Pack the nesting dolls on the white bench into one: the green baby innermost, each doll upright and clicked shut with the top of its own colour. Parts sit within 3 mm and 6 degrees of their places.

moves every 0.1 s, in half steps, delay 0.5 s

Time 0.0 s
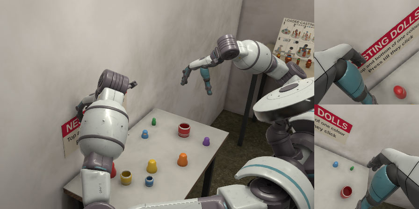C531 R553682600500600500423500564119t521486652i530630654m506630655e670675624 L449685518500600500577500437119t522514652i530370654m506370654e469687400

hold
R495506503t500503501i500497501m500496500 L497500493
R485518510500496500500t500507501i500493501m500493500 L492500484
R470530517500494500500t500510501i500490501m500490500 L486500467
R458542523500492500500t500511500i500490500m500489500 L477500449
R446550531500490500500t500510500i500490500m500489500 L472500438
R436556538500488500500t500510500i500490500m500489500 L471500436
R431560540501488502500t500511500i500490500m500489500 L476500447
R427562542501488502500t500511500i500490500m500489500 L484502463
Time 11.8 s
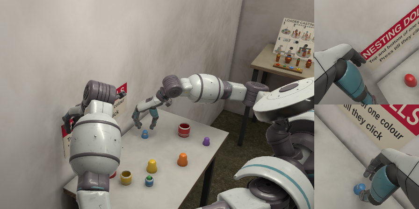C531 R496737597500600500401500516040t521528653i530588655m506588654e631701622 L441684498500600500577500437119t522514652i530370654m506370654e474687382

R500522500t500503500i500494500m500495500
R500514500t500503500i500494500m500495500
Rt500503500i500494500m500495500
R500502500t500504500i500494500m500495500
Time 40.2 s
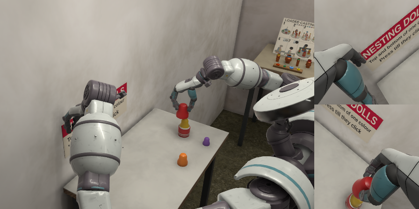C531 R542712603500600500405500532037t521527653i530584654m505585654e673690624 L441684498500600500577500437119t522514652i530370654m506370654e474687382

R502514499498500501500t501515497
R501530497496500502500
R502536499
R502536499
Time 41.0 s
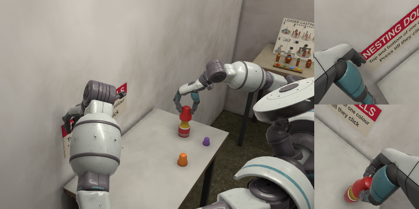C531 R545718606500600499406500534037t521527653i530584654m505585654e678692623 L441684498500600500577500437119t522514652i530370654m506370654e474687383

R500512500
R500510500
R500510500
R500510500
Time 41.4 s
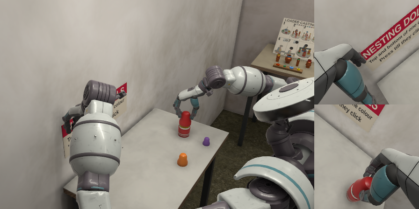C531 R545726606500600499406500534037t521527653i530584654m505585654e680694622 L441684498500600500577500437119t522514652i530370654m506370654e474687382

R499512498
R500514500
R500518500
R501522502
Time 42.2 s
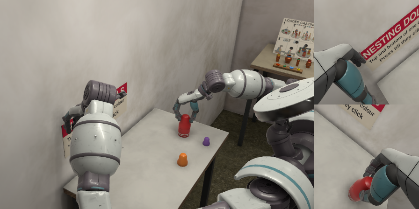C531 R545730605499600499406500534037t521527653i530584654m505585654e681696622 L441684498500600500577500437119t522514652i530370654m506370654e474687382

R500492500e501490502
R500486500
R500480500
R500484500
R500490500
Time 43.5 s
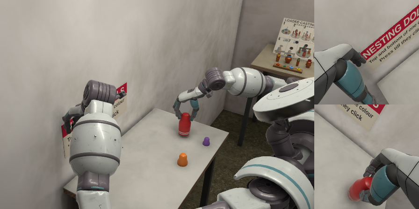C531 R545727605500600499406500534037t521527653i530585654m505585654e680694622 L441684498500600500577500437119t522514652i530370654m506370654e474687383

R500504500t500504500i500497500m500499500
Rt500499500i500501500m500501500
hold
Ri500501500m500501500
Rt500499500i500501500m500501500
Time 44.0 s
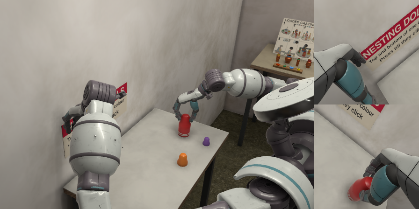C531 R545729605500600499406500534037t521527653i530585654m505585654e680695622 L441684498500600500577500437119t522514652i530370654m506370654e474687383

R500492500t500497500i500503500m500503500
R500484500t500493500i500509500m500507500
R500472500t501491500i500511500m500510500
R500460500t501490500i500512500m500512500
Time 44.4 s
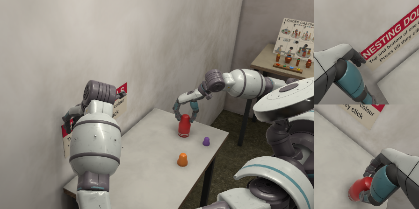C531 R545729606500600499406500534041t521525653i530586655m505587654e681695622 L441684498500600500577500437119t522514652i530370654m506370654e474687382

R503446496t501490500i500511500m500512500
R508436494t500491500i500510500m500511500
R517430489
R524428486502500499500e507470501
R530438483e508470498
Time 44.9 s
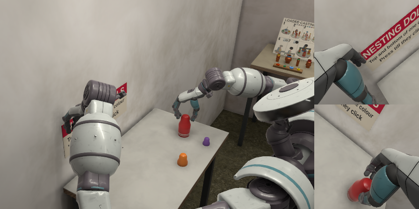C531 R545726605500600499406500534054t521519653i530594655m505594654e680694622 L441684498500600500577500437119t522514652i530370654m506370654e474687383

R530452483e514480497
R517474489e508488498
R505492496
hold
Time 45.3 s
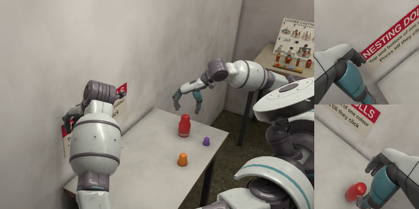C531 R547713604500600499406500534078t521509653i530607655m505607654e679690623 L441684498500600500577500437119t522514652i530370654m506370654e474687383

hold
L500500500
hold
hold
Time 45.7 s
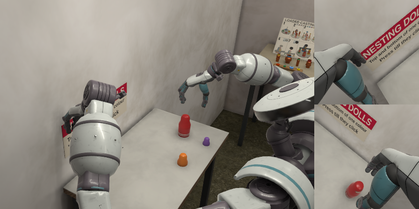C531 R552702601500600500406500534080t521508653i530608655m505608654e682686622 L441684498500600500577500437119t522514652i530370654m506370654e474687383

hold
hold
hold
hold
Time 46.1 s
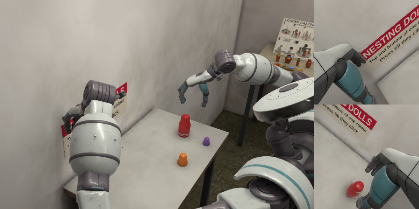C531 R552703601500600500406500534080t521508653i530608655m505608654e681686622 L441684498500600500577500437119t522514652i530370654m506370654e474687383

hold
hold
hold
hold
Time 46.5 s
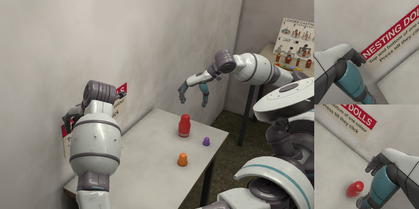C531 R552703601500600500406500534080t521508653i530608655m505608654e681686622 L441685498500600500577500437119t522514652i530370654m506370654e474687383

hold
hold
hold
hold
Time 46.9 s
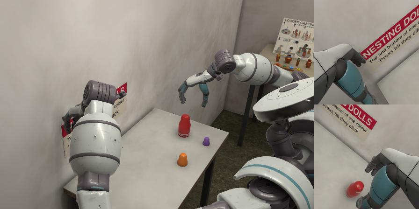C531 R552703601500600500406500534080t521508653i530608655m505608654e681686622 L441685498500600500577500437119t522514652i530370654m506370654e474687383

done
